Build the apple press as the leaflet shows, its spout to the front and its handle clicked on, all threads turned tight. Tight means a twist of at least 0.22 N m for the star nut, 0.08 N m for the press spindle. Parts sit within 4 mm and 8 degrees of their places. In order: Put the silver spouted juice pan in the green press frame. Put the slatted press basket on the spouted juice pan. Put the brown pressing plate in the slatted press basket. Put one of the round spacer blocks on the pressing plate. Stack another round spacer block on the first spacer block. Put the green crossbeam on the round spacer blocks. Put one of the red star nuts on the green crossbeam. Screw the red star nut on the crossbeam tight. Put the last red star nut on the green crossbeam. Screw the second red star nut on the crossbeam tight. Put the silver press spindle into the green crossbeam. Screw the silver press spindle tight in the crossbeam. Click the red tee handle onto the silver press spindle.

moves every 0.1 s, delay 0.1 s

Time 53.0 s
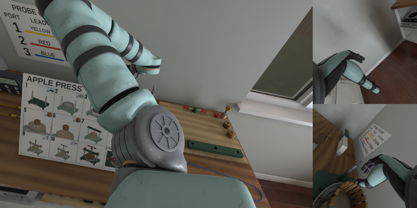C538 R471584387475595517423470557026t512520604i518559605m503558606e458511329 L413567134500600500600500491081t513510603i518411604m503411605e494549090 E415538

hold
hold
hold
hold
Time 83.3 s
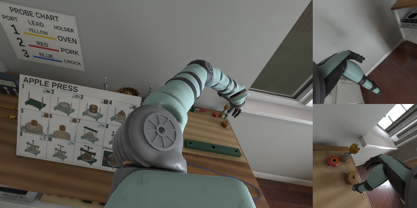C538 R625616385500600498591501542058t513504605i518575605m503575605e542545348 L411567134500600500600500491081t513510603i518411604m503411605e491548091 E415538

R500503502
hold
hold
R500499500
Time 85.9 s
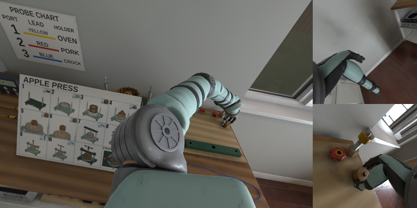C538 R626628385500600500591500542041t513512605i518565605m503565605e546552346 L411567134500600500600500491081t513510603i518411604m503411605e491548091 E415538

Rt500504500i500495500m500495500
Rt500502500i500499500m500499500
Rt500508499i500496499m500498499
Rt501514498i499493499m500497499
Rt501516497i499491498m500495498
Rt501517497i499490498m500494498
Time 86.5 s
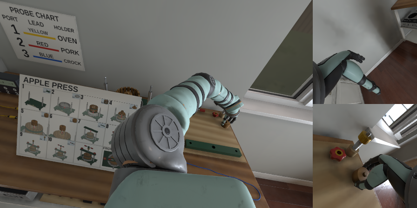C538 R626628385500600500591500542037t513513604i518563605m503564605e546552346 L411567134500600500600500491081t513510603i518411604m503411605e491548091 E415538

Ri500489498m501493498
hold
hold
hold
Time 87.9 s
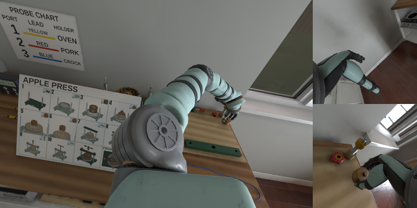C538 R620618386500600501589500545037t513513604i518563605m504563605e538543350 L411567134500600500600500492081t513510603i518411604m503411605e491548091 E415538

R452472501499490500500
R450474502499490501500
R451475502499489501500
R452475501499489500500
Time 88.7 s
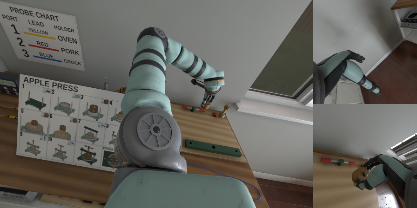C538 R577596387501600501570499571037t513513604i518563605m504563605e496527355 L412568134500600500600500492081t513510603i518411604m503411605e491548091 E415538

R451476502499489501500e454495490
R451476502499489501500e456496487
R451477502499489501500e459492483
R450478502500488501500
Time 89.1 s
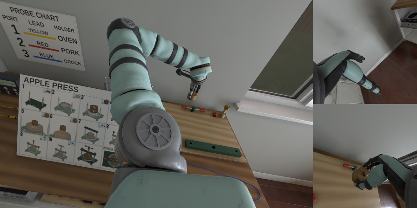C538 R555586388501600500557499582037t513513604i518563605m504563605e476524349 L411568134500600500600500492081t513510603i518411604m503411605e491548090 E415538

R450479502500487501500
R449481502499487501500
R448483502499489501500
R449485502500491501500
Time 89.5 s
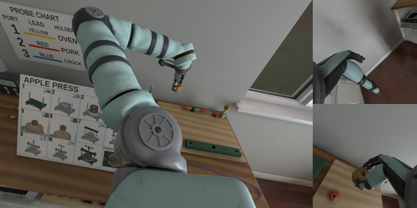C538 R532578390501600500541500591037t513513604i518563605m504563605e460521338 L412568134500600500600500492081t513510603i518411604m503411605e492548091 E415538

R448487502500491501500
R447490502500491501500
R447494502499490501500
R447498503499490501500
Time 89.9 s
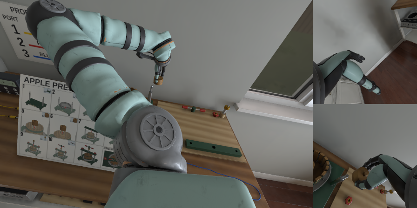C538 R508574390500600500528500596037t513513604i518563605m504563605e447521324 L412568134500600500600500492081t513510603i518411604m503411605e492548091 E415538

R447501503500490501500
R448503503500489501500
R454512502500490500500
R464523502500493500500
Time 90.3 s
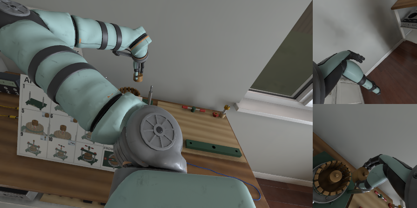C538 R485577392501600500513500599037t513513604i518563605m504563605e439524313 L412568134500600500600500492081t513510603i518411604m503411605e492548091 E415538

R479527502500496501500
R493525501t502516497i499490498m500494499
R500515500
hold
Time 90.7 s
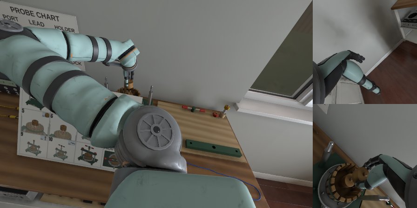C538 R479587392500600500509500600037t513513604i518563605m504563605e437530312 L412568134500600500600500491081t513510603i518411604m503411605e492548091 E415538

hold
hold
R501499500
hold
hold
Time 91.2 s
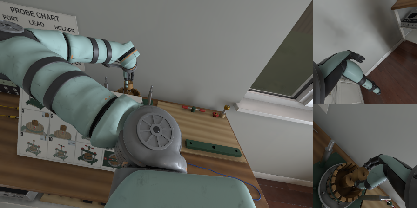C538 R479587392500600500509500600037t514513604i518563605m503563605e437530312 L412568134500600500600500491081t513510603i518411604m503411605e492548091 E415538

R502500501
hold
hold
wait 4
R501505500
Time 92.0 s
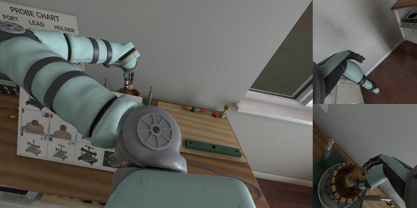C538 R479588392500600500509500600037t514513604i518563605m503563605e437530313 L412568134500600500600500491081t513510603i518411604m503411605e492548091 E415538

R501512501
R501514501
R501514501
R501511501t500516497
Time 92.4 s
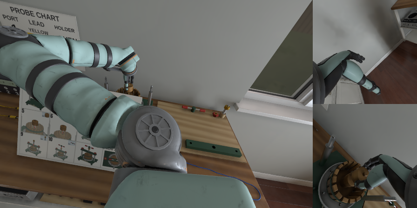C538 R479593392500600500509500600037t514513604i518563605m503563605e436534314 L412568134500600500600500491081t513510603i518411604m503411605e492548091 E415538

R501508500
R501507500
R501506500
hold
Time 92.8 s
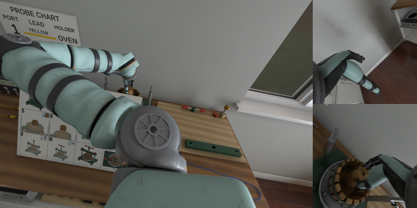C538 R479597392500600500509500600037t513513604i518563605m503563605e436536314 L412568134500600500600500491081t513510603i518411604m503411605e492548091 E415538

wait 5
R501500500t500508499i500495499m500497499
Rt500501500i500499500m500499500
Rt500499500i500501500m500501500
Rt500498500i500502500m500502500
Rt500498500i500502500m500503500
Rt500498500i500503500m500503500
Rt500494500i500507500m500507500
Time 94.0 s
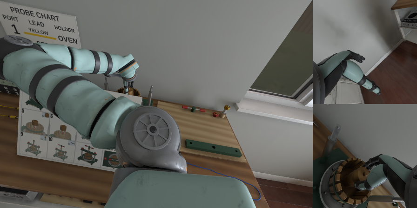C538 R479598392500600500509500600042t513511605i518565605m503565605e436536315 L412568134500600500600500491081t513510603i518411604m503411605e492548091 E415538

Rt500496500
hold
Ri499502500
hold
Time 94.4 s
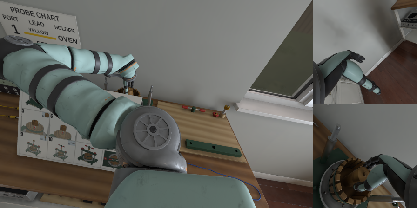C538 R479598392500600500509500600053t513507605i518572605m503572605e436536315 L412568134500600500600500491081t513510603i518411604m503411605e492548091 E415538

hold
R502484500
R503468499i500499500
R510460495t500501500
R520458491
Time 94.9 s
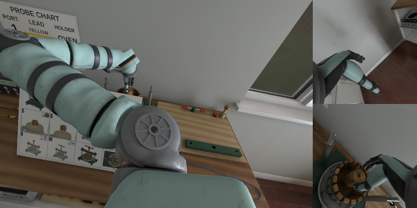C538 R480589392500600500509500600053t513506605i517572605m503572605e437529313 L412568134500600500600500491081t513510603i518411604m503411605e492548091 E415538

R532467486
R542479482
R546490480
R548496479
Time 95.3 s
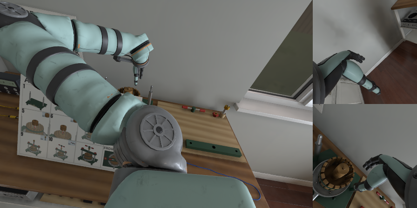C538 R492577386500600500509500600052t513507605i517572605m503572605e441522315 L412568134500600500600500492081t513510603i518411604m503411605e492548091 E415538

R548498479
R549498479
R549498479
R549500478
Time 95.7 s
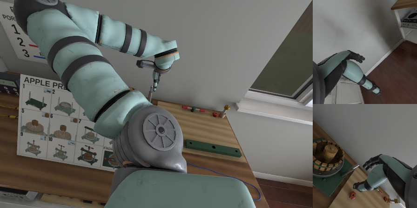C538 R516576375500600500509500600052t513507605i517572605m503572605e454515329 L412568134500600500600500491081t513510603i518411604m503411605e492548091 E415538

R548502478
R548504479
R547507479
R547509479
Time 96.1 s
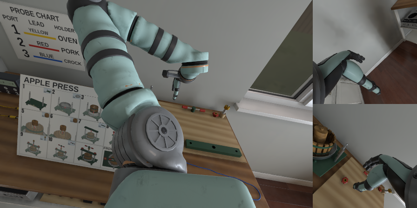C538 R535577367500600500509500600052t513507605i517572605m503572605e467513339 L412568134500600500600500491081t513510603i518411604m503411605e492548091 E415538

R547513479
R546517479
R543520480
R541524481
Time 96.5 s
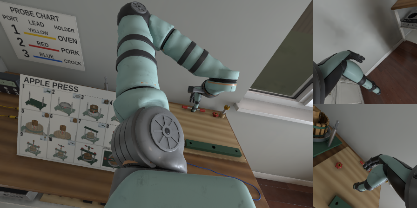C538 R557585356500600500509500600052t513507605i517572605m503572605e497519353 L412568134500600500600500491081t513510603i518411604m503411605e491548091 E415538

R540528482
R538531483
R536533484
R536533484
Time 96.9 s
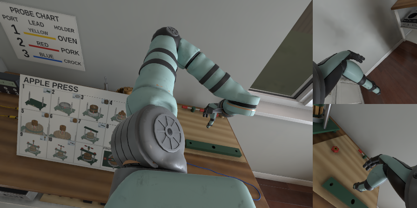C538 R573596349499600500509500600052t513507605i517572605m503572605e514528355 L411568134500600500600500491081t513510603i518411604m503411605e491548091 E415538

R534534485
R531535486
R520531491
R509525497
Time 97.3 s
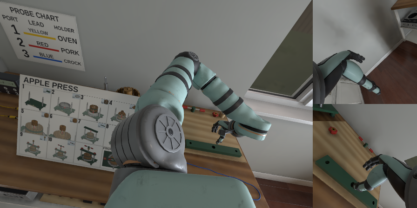C538 R589614342499600500509500600052t513507605i517572605m503572605e534544352 L411568134500600500600500491081t513510603i518411604m503411605e491548091 E415538

R503514499
R500503500
R500499501
hold
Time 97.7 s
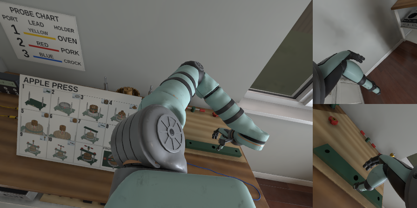C538 R590620341500600500509500600052t513507605i517572605m503572605e536546352 L411568134500600500600500491081t513510603i518411604m503411605e491548091 E415538

hold
hold
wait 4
R500498499
hold
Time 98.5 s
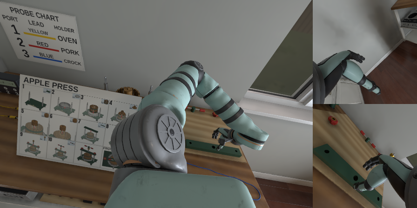C538 R590620341500600500509500600052t513507605i517572605m503572605e536546352 L411568134500600500600500491081t513510603i518411604m503411605e491548091 E415538

R500499500
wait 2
R500510500
R500520499
R501522499
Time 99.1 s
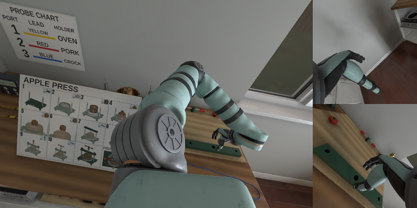C538 R590623341500600500509500600052t513507605i517572605m503572605e537548351 L411568134500600500600500491081t513510603i518411604m503411605e491548091 E415538

R501519500
R500510500
R500502500
hold
